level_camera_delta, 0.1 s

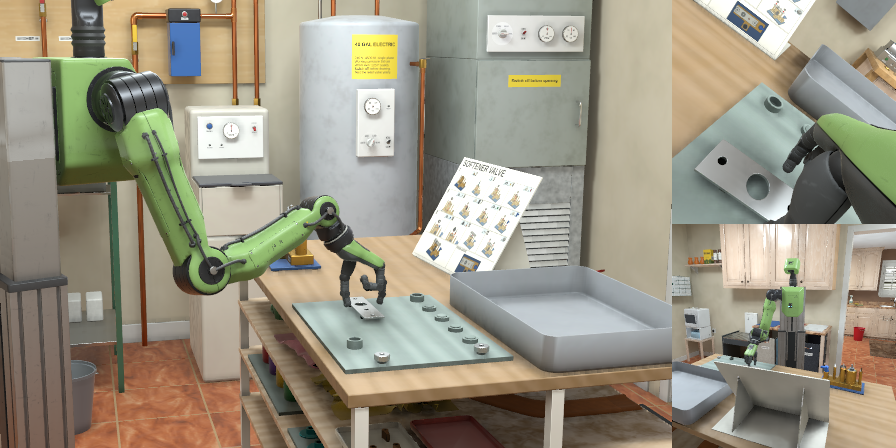R 61 543 2046, 0 100 -1, 96 1 28, 37, tips 15 11 125, 15 82 125, 6 44 74, -10 40 66. Base. Camera 1401, 0 18 98, 100 0 0

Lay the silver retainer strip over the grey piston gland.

R500509501500500500499t500500500r500500500 B500500500
